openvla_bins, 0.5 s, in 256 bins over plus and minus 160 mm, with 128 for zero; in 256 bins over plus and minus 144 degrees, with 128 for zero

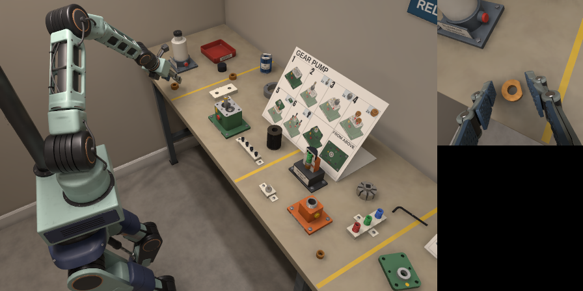R -206 -300 1574, 31 15 94, 91 25 -34, 49. Base. Camera 1805, -6 -70 -71

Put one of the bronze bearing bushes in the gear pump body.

128 133 134 128 128 128 90 128 128 128
